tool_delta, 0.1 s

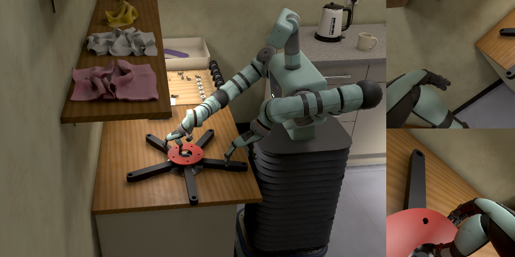R -87 1057 1482, 3 100 2, -96 3 28, 42, tips 12 11 105, 18 65 105, 4 66 105. L 155 812 1091, 0 100 0, 96 0 28, 81, tips 13 10 103, 18 -89 104, 3 -90 105. Base. Camera 1123, 0 54 84, 100 0 0

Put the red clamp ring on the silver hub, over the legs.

R500499502500501500485t502529493i500482496m500490498 L500500500500500500500t500500500i500500500m500500500 B500500500
